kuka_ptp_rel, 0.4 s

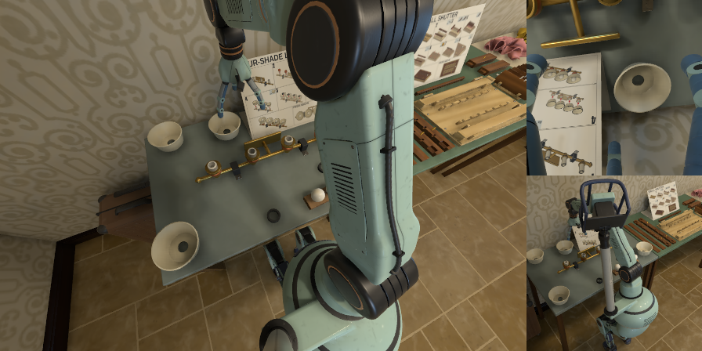R joints -8 23 74 -1 74 -45, 534 73 216, -1 0 -100, 60 80 -1, 142, tips 0 -82 147, 71 41 147, -71 41 146. Torso joints 196. Base. Head -22 62. Camera 36 186 625, 44 -18 -88, -38 -93 0

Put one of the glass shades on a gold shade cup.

PTP_REL {A1 -2.96, A2 12.77, A3 -11.11, A4 -0.75, A5 -1.71, A6 5.08}
